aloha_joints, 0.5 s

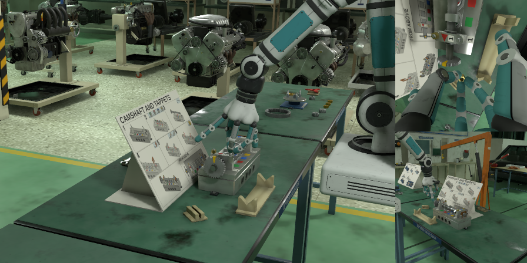R joints -4 0 136 3 31 -134, 460 37 167, 21 4 -98, -70 70 -12, 9, tips 0 -12 146, 95 -31 142, 8 11 147, -7 9 146, -100 -33 140. Torso joints 658. Base. Camera -54 1502 674, 38 -88 -29, -92 -40 3
[-0.076, 0.003, 2.375, 0.046, 0.549, -2.330, 0.06, 0.000, -0.012, 0.146, 0.095, -0.031, 0.142, 0.008, 0.011, 0.147, -0.007, 0.009, 0.146, -0.100, -0.033, 0.140, 0.658, 0.000, 0.000, 0.000]

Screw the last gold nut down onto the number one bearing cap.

[0.071, 0.213, 2.130, 0.002, 0.799, -2.907, 0.00, 0.000, -0.003, 0.141, 0.090, -0.029, 0.145, 0.003, 0.002, 0.142, -0.002, 0.004, 0.142, -0.099, -0.032, 0.140, 0.658, 0.000, 0.000, 0.000]
